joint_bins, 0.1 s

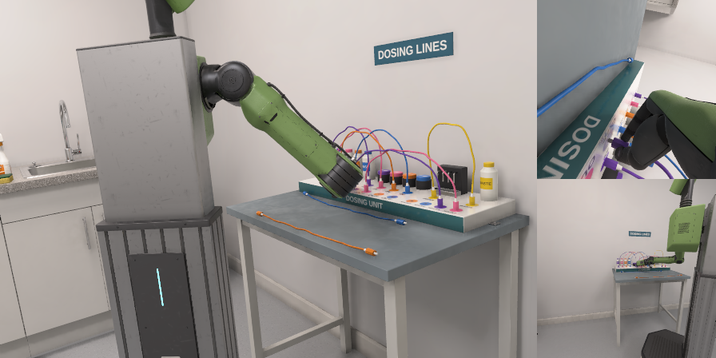R joints -11 45 103 -24 -30, 527 -443 872, 62 -69 -39, 74 68 -3, 3, tips 16 33 124, 16 57 125, 7 45 63, -10 43 56. Torso joints 696. Base. Camera -1052 -422 1220, 97 17 -19, 15 -98 -9

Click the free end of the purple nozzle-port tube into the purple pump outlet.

129 127 126 130 127 0 129 133 125 129 124 125 128 128 128 128 128 128 128 128 128 128
